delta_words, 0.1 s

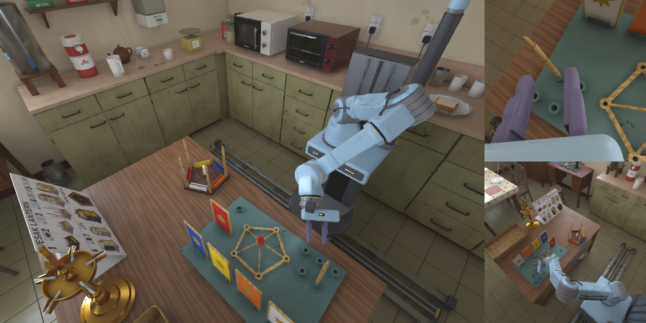R 183 639 340, -9 52 -85, -99 0 11, 32. Base. Camera 843, -2 69 73, 100 3 0

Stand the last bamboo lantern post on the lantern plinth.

R left 1 away 1 tipaway 0 B500528500
